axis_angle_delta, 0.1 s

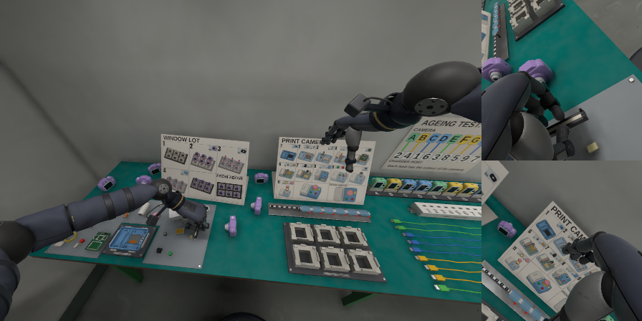R 451 -308 387, 0 0 -100, 100 0 0, 96, tips 15 -12 123, 21 106 124, 4 106 125, -13 107 122, -28 104 102. L 453 123 44, -11 2 -99, 18 98 0, 1, tips 17 -34 107, 19 -56 108, 6 -45 63, -10 -43 56, -22 -42 51. Base. Camera 135 -10 656, 76 -8 -65, -11 -99 0

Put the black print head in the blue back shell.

right position: 0.0 0.1 0.0
left position: 0.2 4.3 0.1; rotation: 1.00 0.05 -0.02 0.2; gripper: 0.0; thumb: 0.1 -0.8 -0.4; index: 0.1 0.7 -0.4; middle: 0.0 0.0 0.0; ring: 0.0 0.0 0.0; little: 0.0 0.0 0.0
base: 0.0 0.0 0.0
